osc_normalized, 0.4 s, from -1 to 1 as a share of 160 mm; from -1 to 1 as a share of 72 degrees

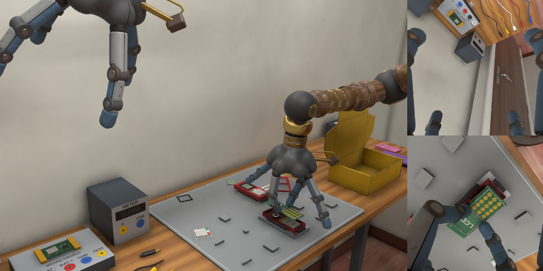R 530 -121 73, 6 2 -100, 31 95 4, 26, tips 0 -22 179, 135 0 166, 0 23 179, -139 0 163. L 707 409 501, 47 14 -87, -87 19 -45, 195, tips 0 110 179, 110 0 179, 0 -110 179, -110 0 179. Camera 229 787 606, 50 -80 -34, -85 -53 1

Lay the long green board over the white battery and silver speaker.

[-0.001, 0.011, -0.111, -0.009, 0.039, 0.000, 0.89, 0.000, 0.000, 0.000, 0.000, 0.000, 0.000, 0.000, 0.000, 0.000, 0.000, 0.000, 0.000, -0.010, 0.000, 0.007, 0.000, 0.000, 0.000, -1.00, 0.000, 0.000, 0.000, 0.000, 0.000, 0.000, 0.000, 0.000, 0.000, 0.000, 0.000, 0.000]
